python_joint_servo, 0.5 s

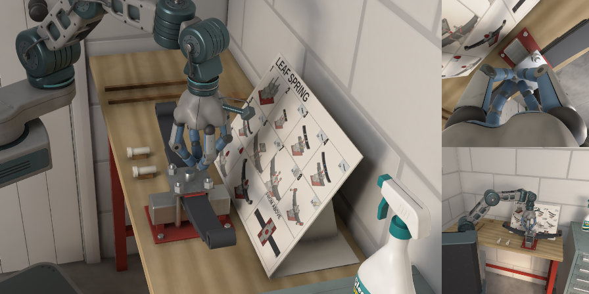R joints -6 85 37 63 -1 80 121, 314 -448 137, 0 0 -100, -94 34 0, 17, tips 0 -18 157, 18 0 157, 0 18 157, -19 0 157. Torso joints 571. Base. Camera -388 -1308 913, 55 62 -56, 77 -64 5
arm.servo_j([-0.108, 1.492, 0.640, 1.101, -0.009, 1.401, 2.112])
arm.gripper.move(0.017)
arm.move_thumb(0.000, -0.018, 0.157)
arm.move_index(0.018, 0.000, 0.157)
arm.move_middle(0.000, 0.018, 0.157)
arm.move_ring(-0.019, 0.000, 0.157)
torso.move(0.571)
base.move(0.000, 0.000, 0.000)

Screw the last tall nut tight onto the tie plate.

arm.servo_j([-0.106, 1.486, 0.638, 1.102, -0.006, 1.403, 1.042])
arm.gripper.move(0.020)
arm.move_thumb(0.000, -0.020, 0.157)
arm.move_index(0.020, 0.000, 0.157)
arm.move_middle(0.000, 0.020, 0.157)
arm.move_ring(-0.020, 0.000, 0.157)
base.move(0.000, 0.000, 0.001)
